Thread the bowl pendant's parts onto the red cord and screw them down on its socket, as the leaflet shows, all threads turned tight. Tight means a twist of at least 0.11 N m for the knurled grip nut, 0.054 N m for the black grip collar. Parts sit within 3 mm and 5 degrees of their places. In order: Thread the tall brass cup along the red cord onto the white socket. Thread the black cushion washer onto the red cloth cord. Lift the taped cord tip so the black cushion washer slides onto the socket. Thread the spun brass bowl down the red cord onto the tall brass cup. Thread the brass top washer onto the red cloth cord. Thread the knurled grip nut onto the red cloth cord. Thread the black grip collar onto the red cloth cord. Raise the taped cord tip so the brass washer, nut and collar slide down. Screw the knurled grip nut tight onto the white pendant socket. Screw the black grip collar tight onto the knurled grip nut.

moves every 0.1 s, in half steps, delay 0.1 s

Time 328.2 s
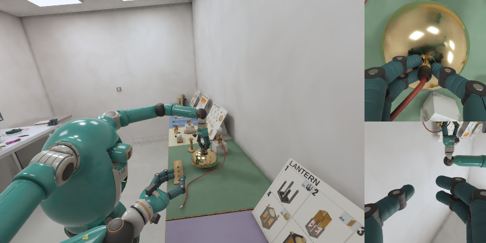C518 R488587367553500585415500553028t500477646i512522647m488522647e389583286 L523629494500600500441500580011t500516646i512488646m488488647e456565526

L500500500500520502500i500505500
L500500500500534500500i500506500
L500500500500540500500t500498499i500502499m500502499
L500500502500542500500t500490497i500507497m500508497
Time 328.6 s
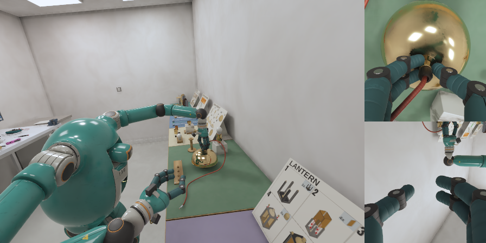C518 R488587367553500585415500553028t500477646i512522647m488522647e389583286 L523629494500600500456500590010t500517646i512491648m488489647e456565526

L500502502500542500500t500483493i500512493m500514494
L500500502500536500500t500481491i500515492m500516493
L500500500500520500500t500486494i500512495m500512495
Lt500486494m500512495
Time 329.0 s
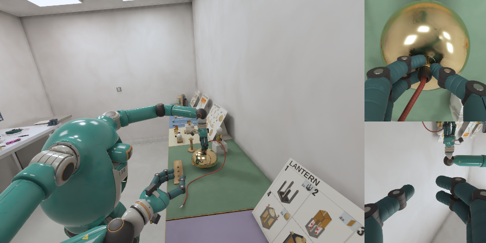C518 R488587367553500585415500553028t500477646i512522647m488522647e389583286 L523629494500600500482500598004t500514645i512493646m488492646e456565527

L500500500500502500500t500485493i500512495m500512495
Lt500483492i500514494m500514494
Lt500481491i500516493m500516493
Lt500480490i500516492m500516492
hold
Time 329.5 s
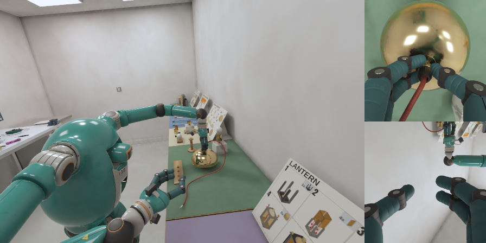C518 R488587367553500585415500553028t500477646i512522647m488522647e389583286 L523629494500600500484501599004t500514645i512493646m488492646e456565526

hold
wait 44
L500500500500518500500
L500500500500532500500
L500500500500524500500
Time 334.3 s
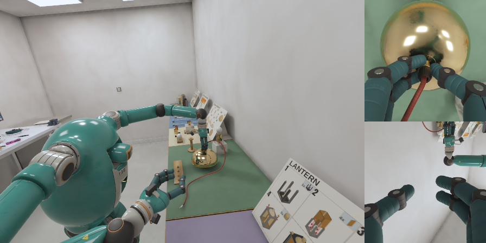C518 R488587367553500585415500553028t500477646i512522647m488522647e389583286 L523629494500600499492501600004t500514645i512493646m488493646e456565526

hold
hold
hold
hold
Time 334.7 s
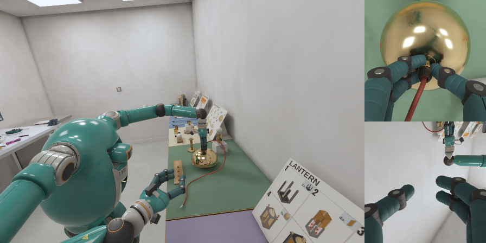C518 R488587367553500585415500553028t500477646i512522647m488522647e389583286 L523629494500600499499501600004t500514645i512493646m488493646e456566526

hold
hold
hold
Lt500479489i500515493m500516492
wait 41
Lt500486494i500510496m500511495
Lt500497499i500502499m500503499
Lt500501500i500499500m500499500
Lt500502500i500498500m500498500
L500500500t500503500i500497500m500497500
Lt500505500i500493500m500493500
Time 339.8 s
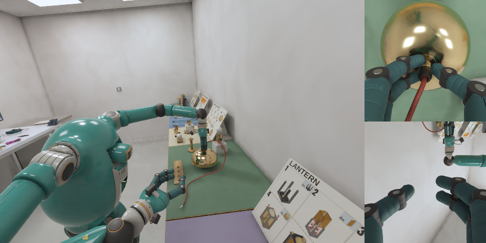C518 R488587367553500585415500553028t500477646i512522647m488522647e389583286 L523629494500600499499501600009t500516645i512491647m488491646e456566526

Lt500508500i500487500m500488500
Lt500505500i500487500m500488500
Lt500501500i500493500m500493500
Li500498500m500498500
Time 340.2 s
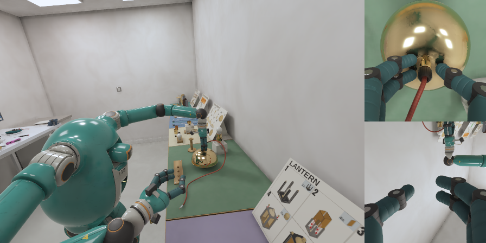C518 R488587367553500585415500553028t500477646i512522647m488522647e389583286 L523629494500600499499501600026t500523645i512479647m488480646e456565526

Li500501500m500501500
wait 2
Lt500496500i500505500m500504500
Lm500504500
Lt500496500i500505500m500504500
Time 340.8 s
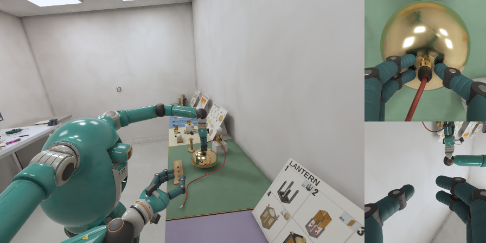C518 R488587367553500585415500553028t500477646i512522647m488522647e389583286 L523629494500600499499501600022t500520645i512481647m488481646e456565526

Lt500496500i500505500m500504500
Lt500496500i500505500m500504500
Lt500496500i500505500m500504500
Lt500501500i500505500m500504500
